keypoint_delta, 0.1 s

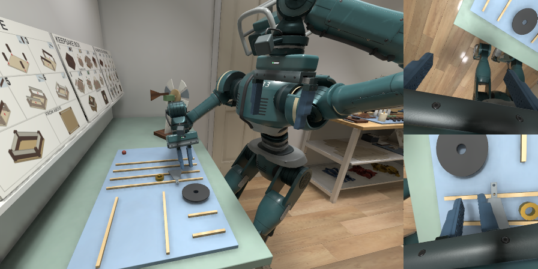R -46 348 616, 19 94 -29, -93 8 -37, 22. L 163 94 395, 0 100 0, -48 -1 87, 110. Base. Camera 1209, 1 34 94, 100 -4 0

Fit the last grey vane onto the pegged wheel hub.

R483513490473509501470503511 L500500500500500500500500500 B500500500
